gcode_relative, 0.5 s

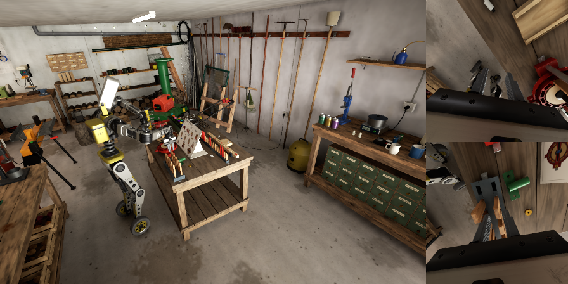R 370 -389 944, 0 0 -100, 96 -27 0, 29. L 421 169 914, -1 0 -100, 46 -89 0, 38. Base. Camera -452 -1819 1878, 60 64 -48, 71 -70 -5

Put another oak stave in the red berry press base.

T1 G91 G1 X-1.8 Y-0.8 Z-27.5 A-0.1 B-0.1 C-0.2 S28.8
